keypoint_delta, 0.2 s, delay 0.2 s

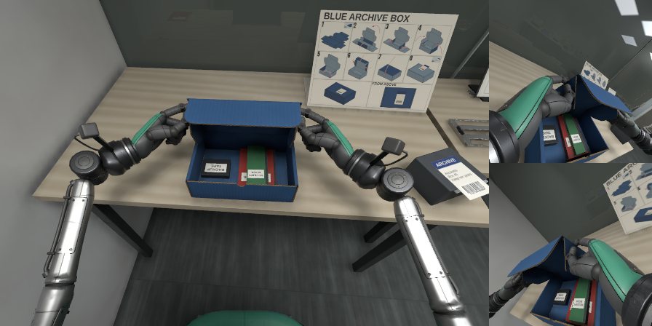R 101 366 366, -97 19 18, 15 -15 98, 0, tips 33 79 93, 30 114 120, 5 41 64, -10 38 59, -22 38 55. L -108 363 378, 98 19 5, 2 15 -99, 0, tips 33 -79 93, 30 -112 120, 6 -40 64, -10 -38 59, -22 -37 54. Base. Head 0 45. Camera 1296, 0 78 62, 100 0 0

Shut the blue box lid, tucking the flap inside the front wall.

R498531477500501501500493508t500499501i498492503m500500500r500500499l500500500 L499531478501499505501493504t500500502i498506502m500500500r500500500l501500500 B500500500 E501500
